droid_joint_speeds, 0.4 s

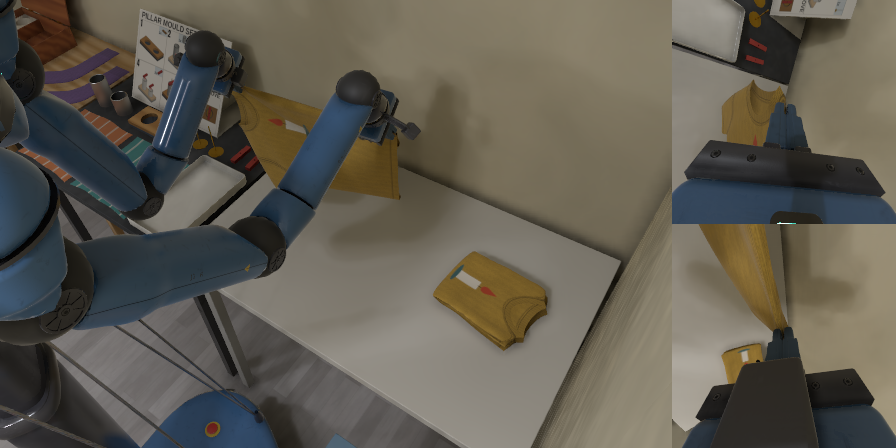R joints -29 44 71 4 -80 -95, 691 144 383, 46 34 -82, 68 46 57, 3. L joints 23 11 127 -23 -105 -86, 470 468 385, 31 53 -79, 68 46 58, 4. Torso joints 836. Base. Camera 238 -640 1129, 25 61 -75, 90 -44 -6

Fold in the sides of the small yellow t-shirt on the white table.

[0.14, -0.13, 0.26, -0.03, -0.14, 0.03, 0.99, -0.20, 0.03, -0.04, -0.02, 0.01, 0.04, 1.00, 0.000, 0.013, 0.000, 0.157]
